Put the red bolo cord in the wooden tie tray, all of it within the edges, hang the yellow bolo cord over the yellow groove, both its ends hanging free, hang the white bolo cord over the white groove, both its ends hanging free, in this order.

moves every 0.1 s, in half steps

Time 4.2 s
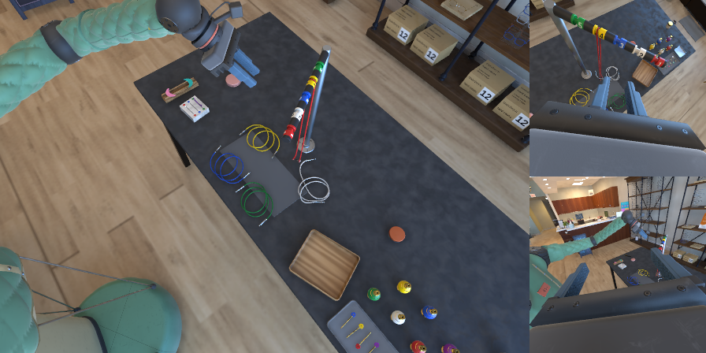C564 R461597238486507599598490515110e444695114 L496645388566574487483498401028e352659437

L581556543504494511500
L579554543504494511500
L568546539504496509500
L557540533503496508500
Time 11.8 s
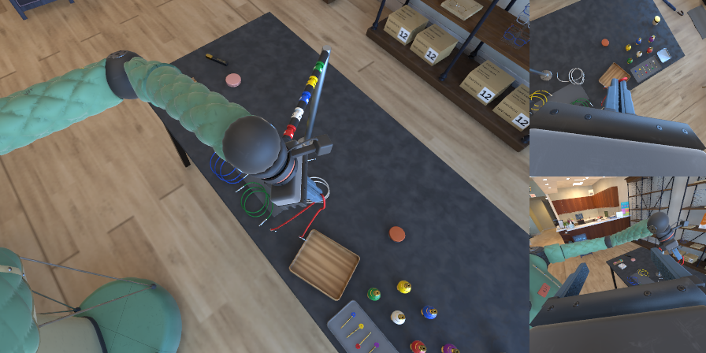C564 R461597238486507599598490515110e445694114 L528647312558581495492500400002e410649397

L575496466500496498500
L572494469500496498500
L564494472
L556496474500498498500
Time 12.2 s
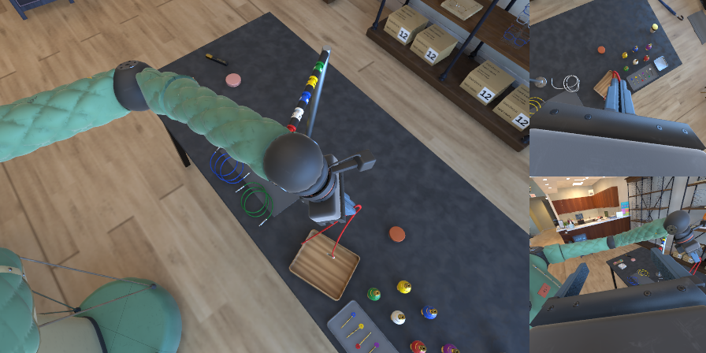C564 R461597238486507599598490515110e445694114 L541646306558581496494500400002e419646385

L547496479500496498500
L540494483
L532494486
L523496490
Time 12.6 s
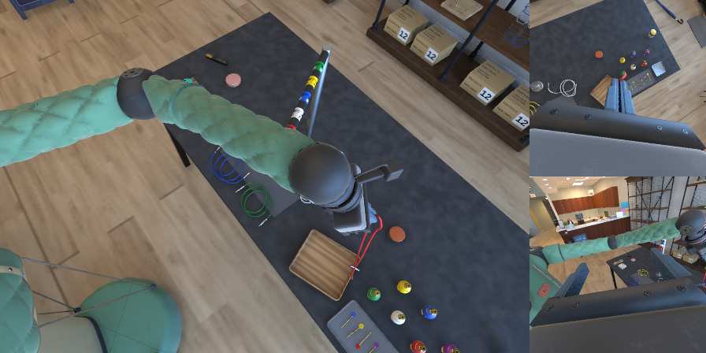C564 R461597238486507599598490515110e445694114 L552646301558581497496500400002e424643377

L513496494
L508496497500498498500
hold
hold
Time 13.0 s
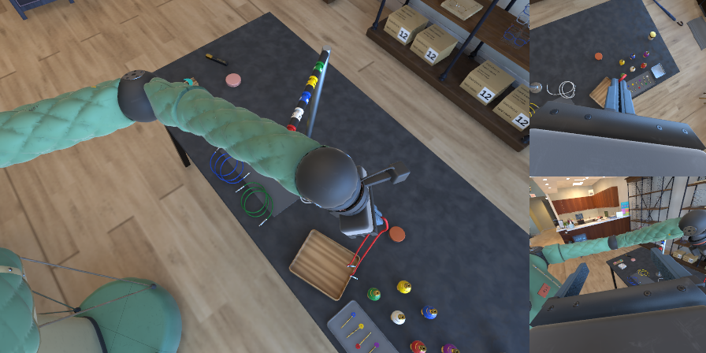C564 R461597238486507599598490515110e445693114 L554646301559581498497500400002e425643375

hold
hold
hold
hold
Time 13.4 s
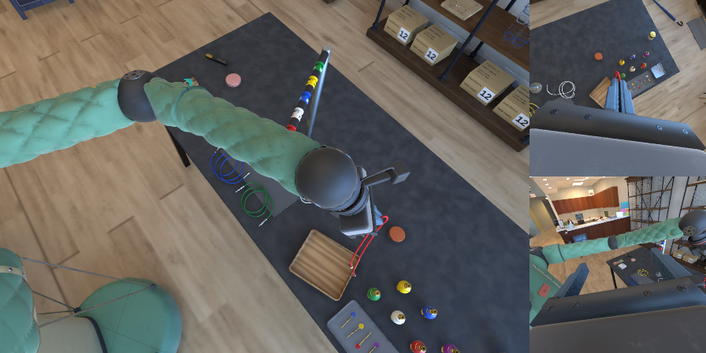C564 R461597238486507599598490515110e445694114 L554646301559581498496500400002e425643375

hold
L496496501
hold
hold
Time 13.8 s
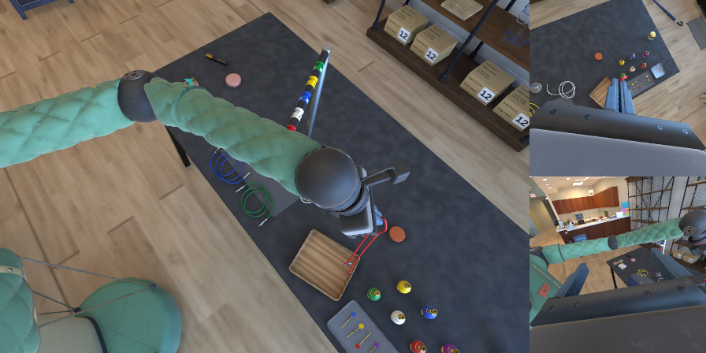C564 R461597238486507599598490515110e445694114 L554646301559581498497500400002e425643375

hold
hold
hold
hold
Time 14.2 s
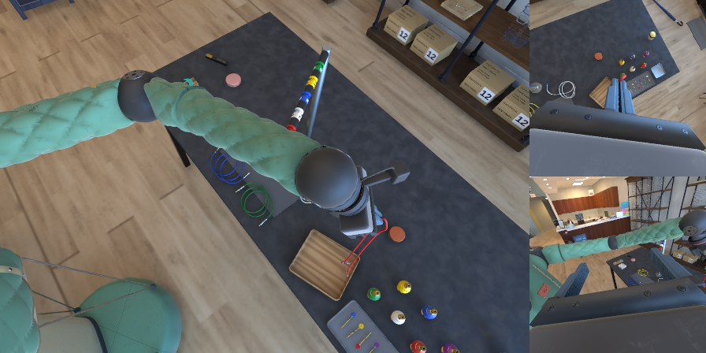C564 R461597238486507599598490515110e445694114 L554646301559581498497500400002e425643375

hold
hold
hold
hold
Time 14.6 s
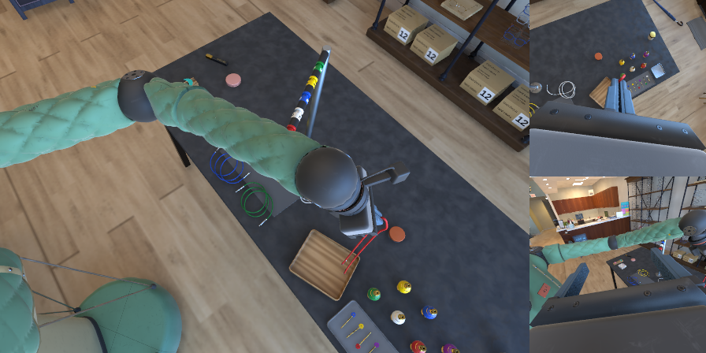C564 R461597238486507599598490515110e445694114 L554646301559581498496500400002e425643375

hold
hold
hold
hold
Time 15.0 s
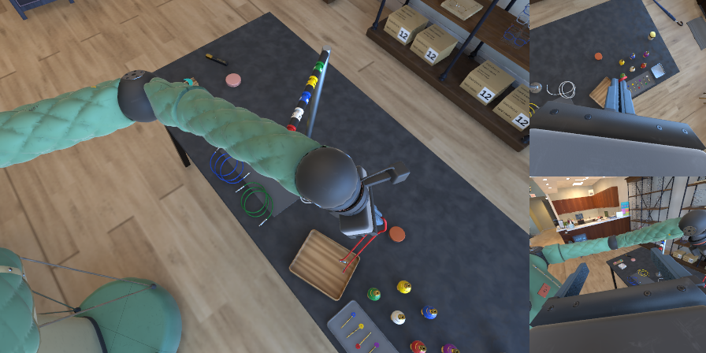C564 R461597238486507599598490515110e445694114 L554646301559581498497500400002e425643375

hold
hold
hold
hold
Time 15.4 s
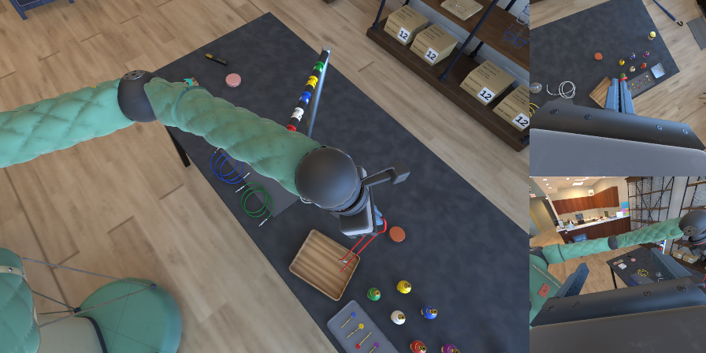C564 R461597238486507599598490515110e445694114 L554646301559581498497500400002e425643375

hold
hold
hold
hold
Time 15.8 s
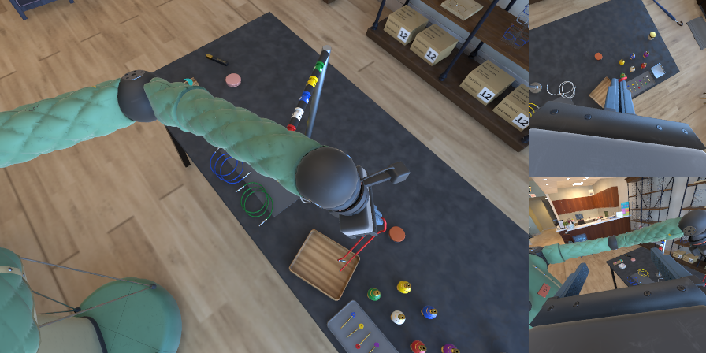C564 R461597238486507599598490515110e445694114 L554646301559581498497500400002e425643375

hold
hold
hold
hold
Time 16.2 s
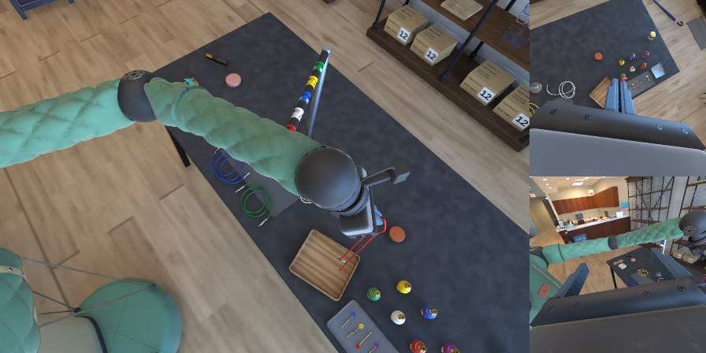C564 R461597238486507599598490515110e445694114 L554646301559581498497500400002e425643375

hold
hold
hold
hold
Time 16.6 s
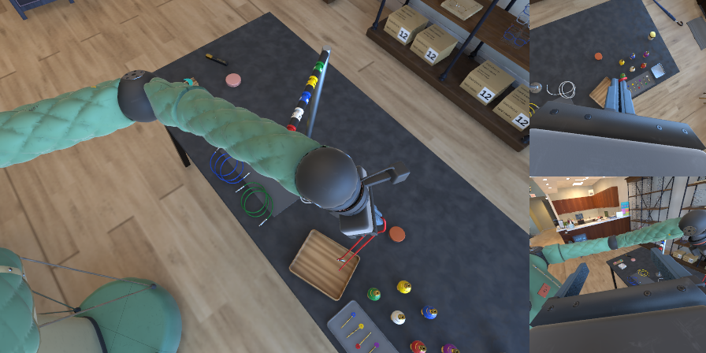C564 R461597238486507599598490515110e445694114 L554646301559581498497500400002e425643375

hold
hold
hold
hold
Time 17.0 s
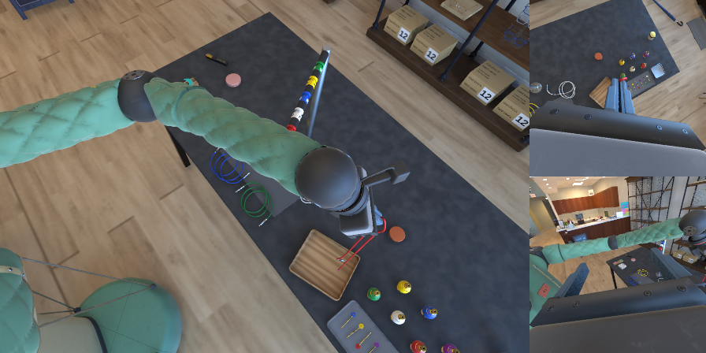C564 R461597238486507599598490515110e445694114 L554646301559581498497500400002e425643375

hold
hold
hold
hold
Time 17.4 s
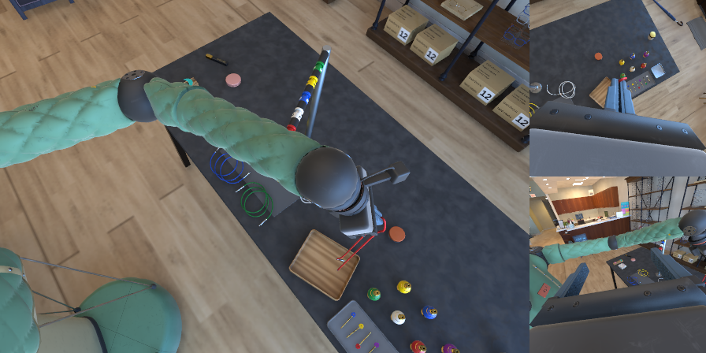C564 R461597238486507599598490515110e445694114 L554646301559581498497500400002e425643375

hold
hold
hold
L502502498
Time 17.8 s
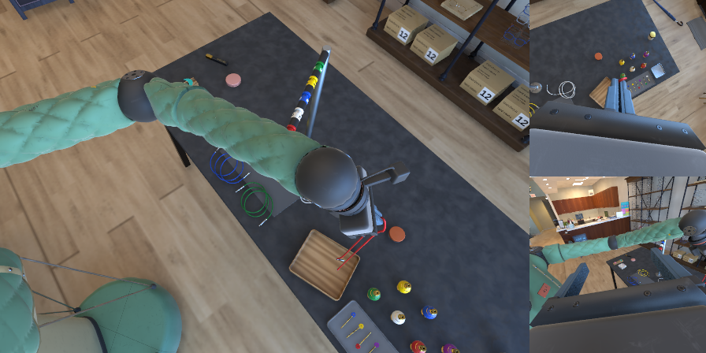C564 R461597238486507599598490515110e445694114 L554646301559581498497500400002e425643375

L507512495500500502500
L516528489
L520540486
L511554494
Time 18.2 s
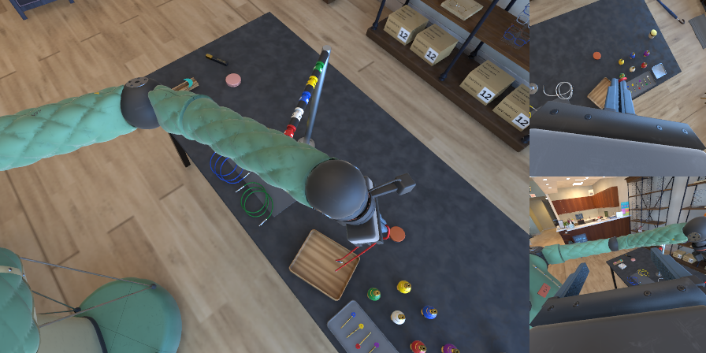C564 R461597238486507599598490515110e445694114 L558654298558581498496500400002e427644371

L494560503
L471562519
L453562531
L440562539
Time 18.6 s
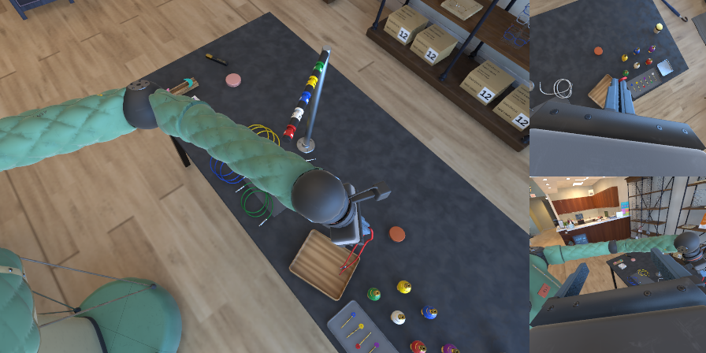C564 R461597238486507599598490515110e445693114 L552667302559581498497500400002e423653377

L434564538
L439566533
L452564525
L472566515
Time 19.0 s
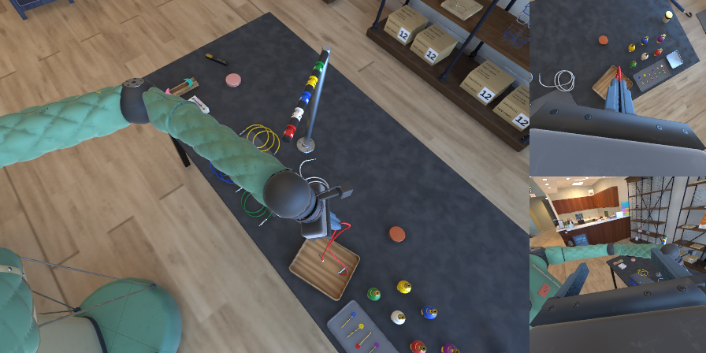C564 R461597238486507599598490515110e445694114 L541681309559581498497500400001e414663388

L494562501
L518566487
L539564477
R496496499 L553564466
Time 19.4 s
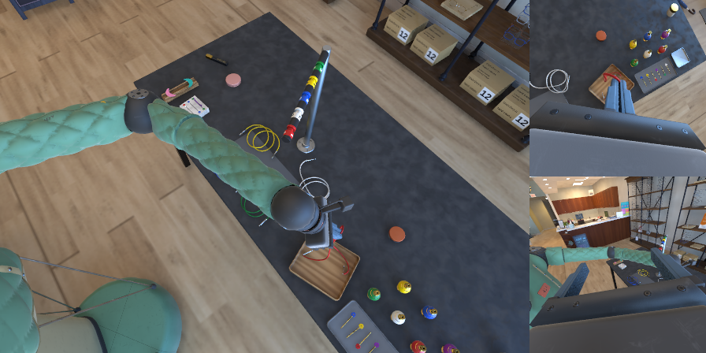C564 R461597238486507599598490515110e445694114 L547695305558581498496500400001e414670384

L558566463
L553562466
R494496503 L544562472
L523562484
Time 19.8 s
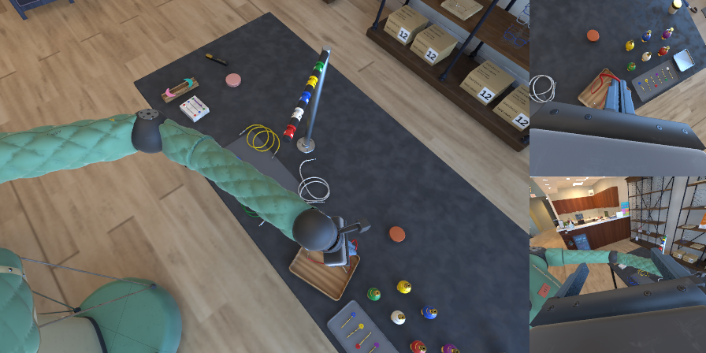C564 R461597238486507599598490515110e445694114 L558710299558582498496500400001e420674372

L502562498
L476562514
L456564526
L440566537
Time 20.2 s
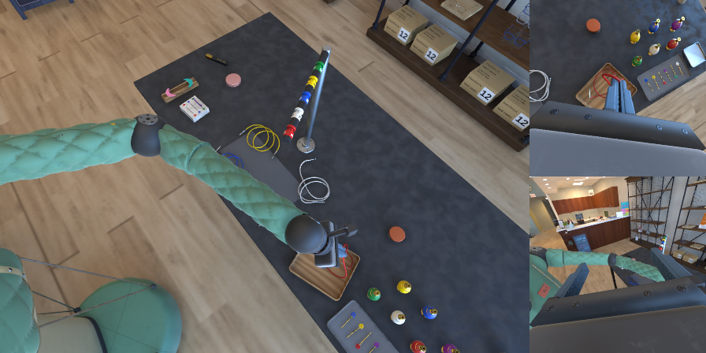C564 R461597238486507599598490515110e445693114 L552723302558581498497500400001e416682374

L434564538
L437564536
L450564529
L471566517
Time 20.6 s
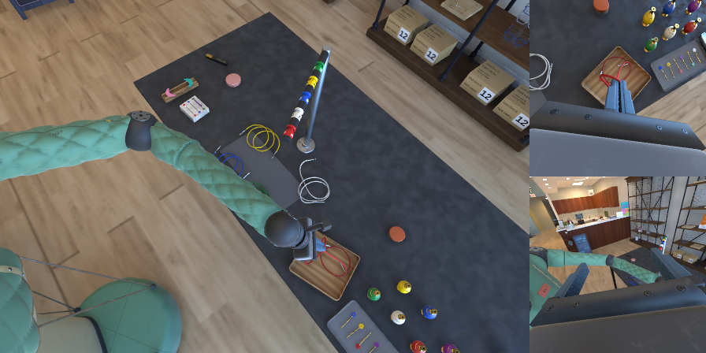C564 R461597238486507599598490515110e445694114 L541737309558581498497500400001e406690383

L491568504
L518562489
L537564481
L552564472
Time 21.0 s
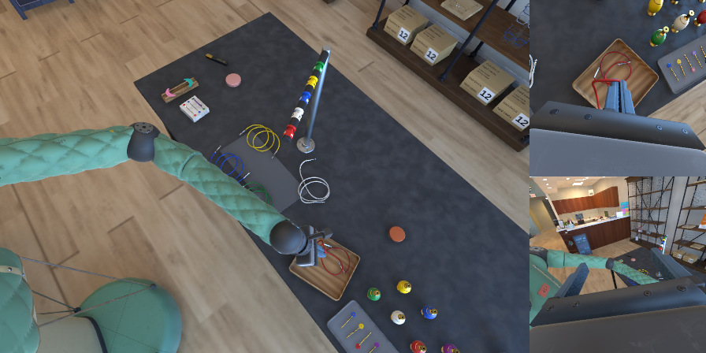C564 R461597238486507599598490515110e445694114 L546752306558582498497500400001e407696377

L554564474
L545562478
L532562486
L515556495
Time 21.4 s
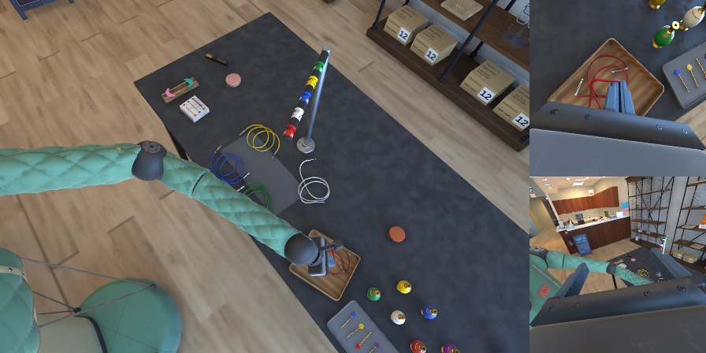C564 R461597238486507599598490515110e445693114 L555764302558582498496500400001e412700364

L502546502
L496532503
L494518501
L496506501
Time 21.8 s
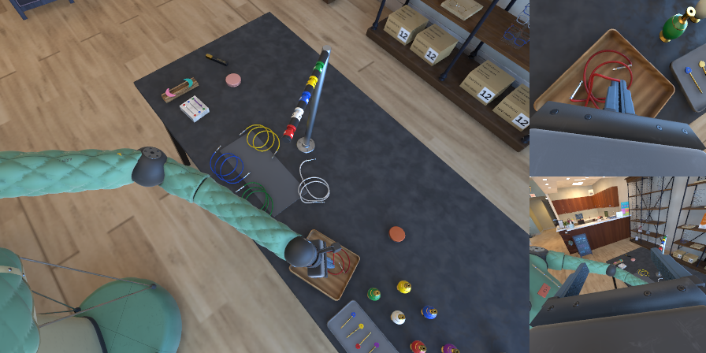C564 R461597238486507599598490515110e445693114 L555772302558581498496500400001e412703360

hold
hold
hold
hold
